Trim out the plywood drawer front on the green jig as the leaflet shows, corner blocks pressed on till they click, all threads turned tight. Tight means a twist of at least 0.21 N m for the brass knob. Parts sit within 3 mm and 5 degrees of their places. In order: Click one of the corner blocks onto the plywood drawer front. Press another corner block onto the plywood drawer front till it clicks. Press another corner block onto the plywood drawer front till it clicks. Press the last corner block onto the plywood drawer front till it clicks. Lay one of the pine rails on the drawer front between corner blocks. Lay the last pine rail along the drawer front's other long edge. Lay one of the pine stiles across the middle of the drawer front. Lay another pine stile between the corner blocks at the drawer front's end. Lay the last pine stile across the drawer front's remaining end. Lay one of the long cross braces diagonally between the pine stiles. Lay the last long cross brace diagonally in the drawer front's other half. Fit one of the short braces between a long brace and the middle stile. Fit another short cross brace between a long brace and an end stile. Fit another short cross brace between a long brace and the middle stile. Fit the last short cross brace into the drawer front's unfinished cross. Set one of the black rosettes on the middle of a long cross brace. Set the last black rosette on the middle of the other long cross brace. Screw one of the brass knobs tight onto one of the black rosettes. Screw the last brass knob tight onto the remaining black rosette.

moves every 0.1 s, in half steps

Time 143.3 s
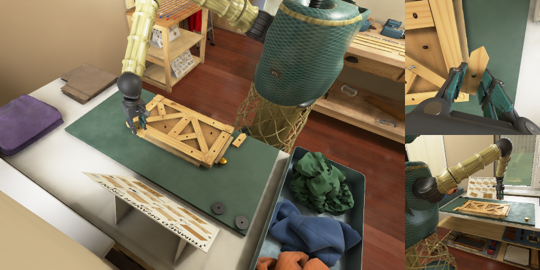C550 R438682412496600503418498443033e465558508

R595500557506536499500e523446516
R591504554507536500500e523452509
R583508549504532501500e522460503
R566516539503524500500e517474497
R544522528504518498500e509490491
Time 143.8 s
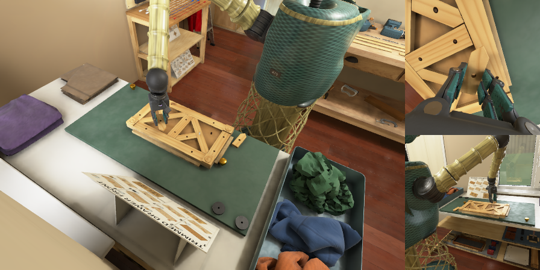C550 R461684426496600507405499469033e471546510

R524522514503510500500e502500490
Re499502494
hold
hold
hold
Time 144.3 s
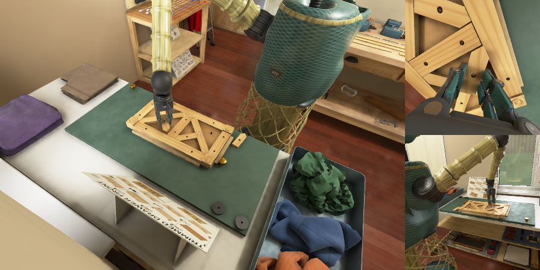C550 R464686428497600509404499473033e471546509

R500512500
R502524501
R502526501
R501518498
R501508496
